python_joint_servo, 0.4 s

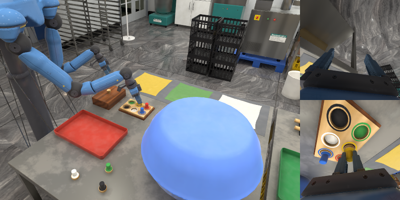R joints -11 30 81 0 -91 0, 669 -98 57, 34 6 -94, -19 98 -1, 20. L joints 24 -14 133 5 -98 -12, 387 331 34, 37 6 -93, -17 98 0, 94. Torso joints 675. Base. Camera 749 -1204 846, -1 82 -58, 100 1 1
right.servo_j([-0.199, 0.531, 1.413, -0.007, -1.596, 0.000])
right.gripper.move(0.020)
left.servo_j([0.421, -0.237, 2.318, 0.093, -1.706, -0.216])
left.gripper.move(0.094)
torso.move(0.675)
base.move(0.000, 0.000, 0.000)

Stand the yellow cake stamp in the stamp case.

right.servo_j([-0.199, 0.525, 1.388, -0.007, -1.565, 0.001])
right.gripper.move(0.000)
